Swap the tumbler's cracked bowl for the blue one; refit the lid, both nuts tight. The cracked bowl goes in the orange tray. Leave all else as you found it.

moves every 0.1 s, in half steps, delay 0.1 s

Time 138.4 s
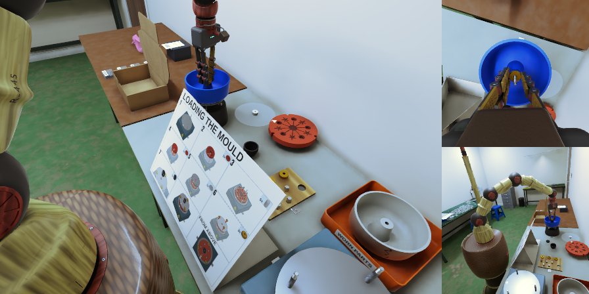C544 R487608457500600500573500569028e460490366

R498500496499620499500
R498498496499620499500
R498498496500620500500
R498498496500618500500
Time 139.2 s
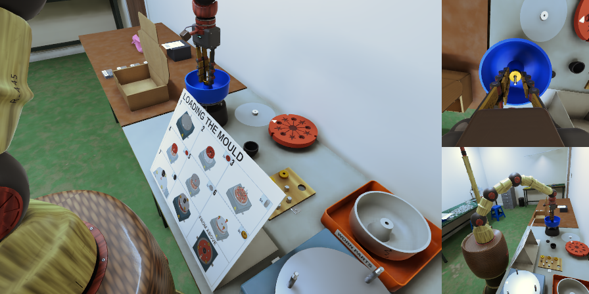C544 R487608456500600500560500420028e460490366

R498498496500618500500
R500498497500618500500
R500498497500616500500
R500498497500616500500
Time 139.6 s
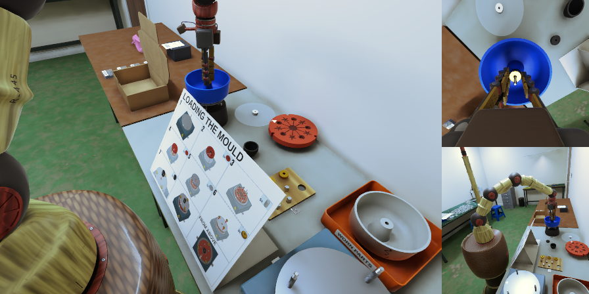C544 R487608456500600500481500402028e460490366

R500498497500618500500
R501498496500618500500
R501498496500618500512
R501498496499618501500
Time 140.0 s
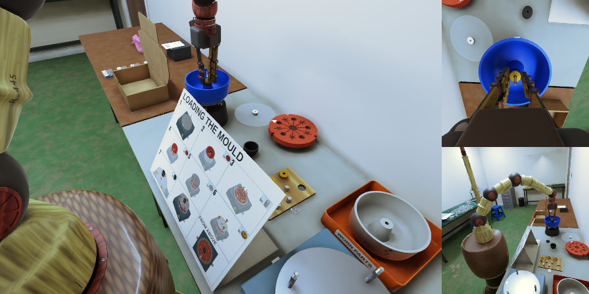C544 R486608457500600501414500448028e460490366

R501498496499610501500
R500498494500568500500
R500496497500514500500
R499492499500454500500
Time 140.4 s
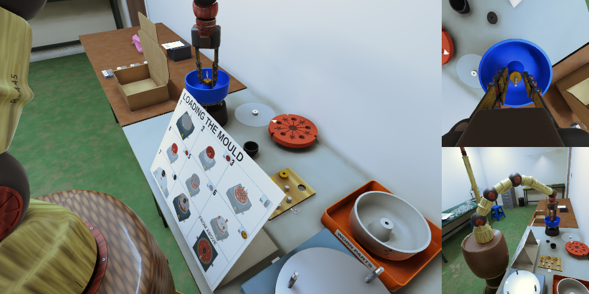C544 R487609456500600500400500505040e460490366

R500494497500410500500
R500494497500386500500
R500494497500382500500
R500494497501384501500
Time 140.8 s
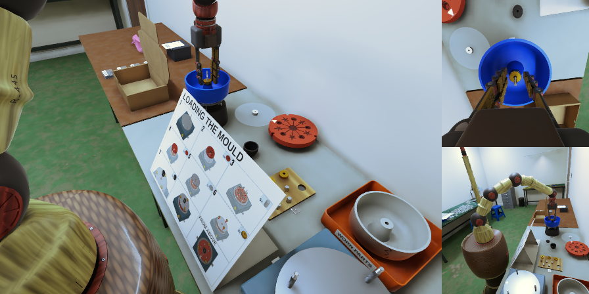C544 R487609456500600500416500446040e460490366

R500496497501384501500
R500496497500384500500
R500496497500382500500
R498496496501382501500
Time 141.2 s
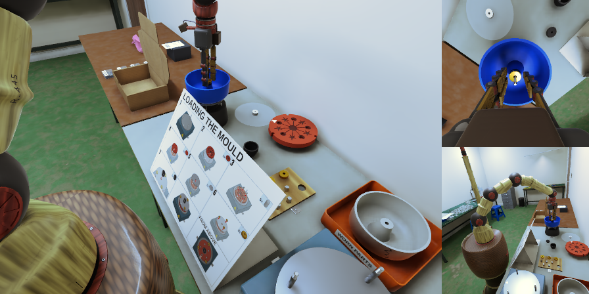C544 R487608457500600500493500400040e460490367

R500496497501384501500
R500496497500384500500
R500496497500384500500
R498496496500384500500
